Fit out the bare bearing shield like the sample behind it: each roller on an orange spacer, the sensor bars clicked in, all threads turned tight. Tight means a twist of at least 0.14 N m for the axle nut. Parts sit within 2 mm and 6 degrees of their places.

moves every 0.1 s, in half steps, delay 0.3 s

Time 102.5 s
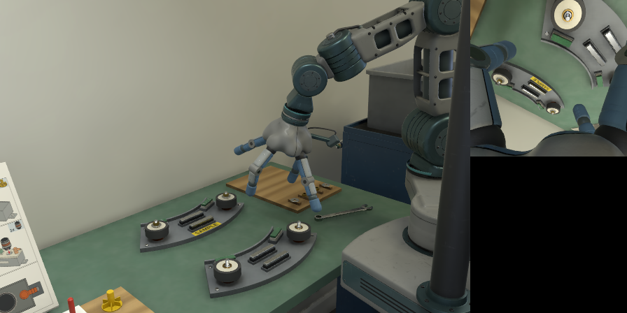C520 R519608513473595516429492430112t500436657i624500638m500567658r376500638e602516503

R533530598507502492500t500512493m500488500
R528536586501502489500t500512484m500488495
R520538568489502483500t500512474m500488485
R512538552477502479500t500512477m500489479e444522545
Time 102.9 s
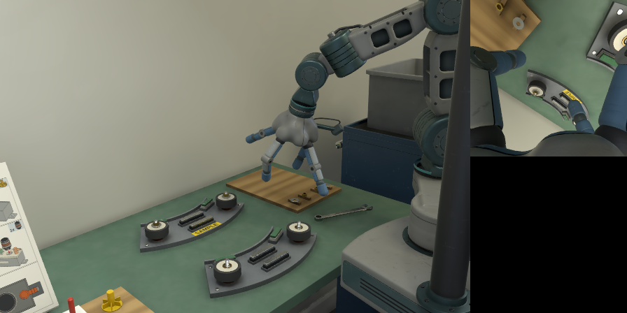C520 R527611536478595522428499431084t500451657i624500638m500554658r376500638e602516505

R508542539470500475500t500511486m500488475
R509548530471500477500t500506495m500489482
R503544520483500486500t500505498m500489489
R501534510494500494500t500504497i499500501m500497498r501500501
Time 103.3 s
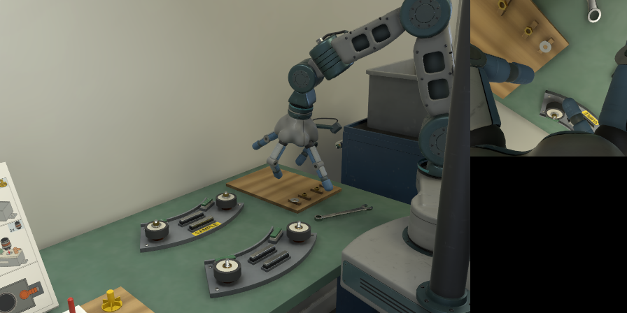C520 R531619549491599511428501431052t500467630i624500638m500539642r376500638e591520514

R502516501t500502499i500500499m500496498r499500500
R500506500t500504498i498500501m500493495r502500502
Rt500500501i501500499m500498499r499500499
R500500500500500500500
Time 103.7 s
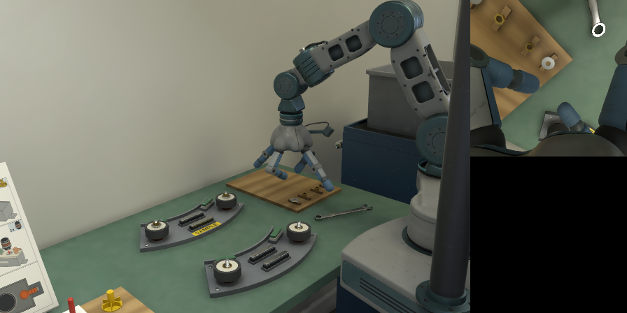C520 R532627553500600500428500431036t500474627i624500638m500529629r377500639e584524520

Rr499500499
R502506501m500501501
R504520500502500501500
R509538500
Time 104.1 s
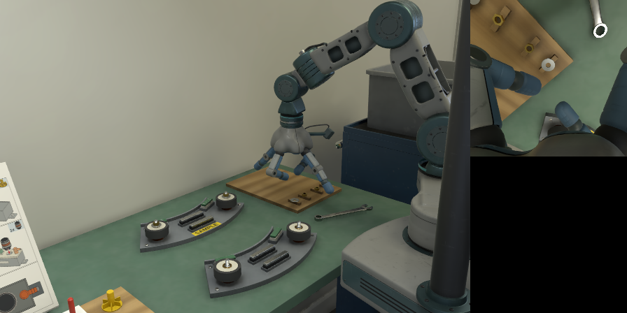C520 R532628553500600500428500431032t500475627i624500638m500526627r376500638e584524520

R516552500503500504500
R513554500504500505500
R509550500
R501540498
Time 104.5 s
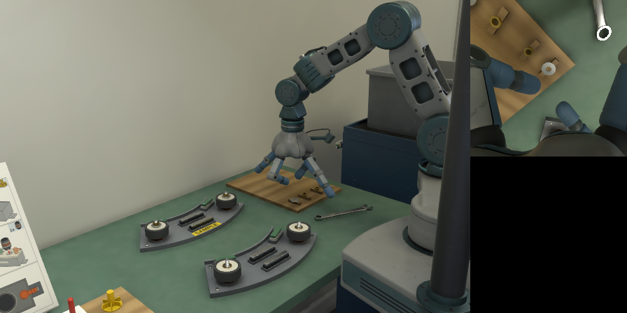C520 R533633553499600501428500431033t500474628i625500638m500526628r376500638e583526521

R500528500
R500514500
R500506500
hold
